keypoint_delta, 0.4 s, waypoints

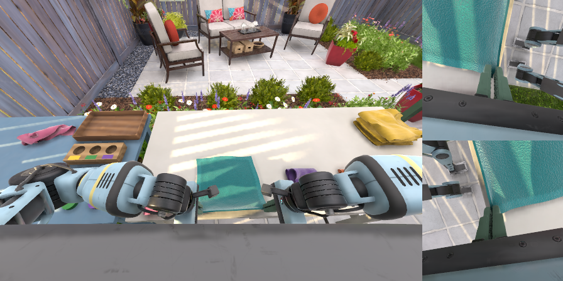R 190 519 123, -25 97 7, -1 -7 100, 3. L -41 517 118, 26 96 7, -1 7 -100, 7. Base. Head 0 52. Camera 1360, 0 78 62, 100 0 0

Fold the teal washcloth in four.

R500470520500500496500500504 L500470514500500506500500498 B500500500 E501500
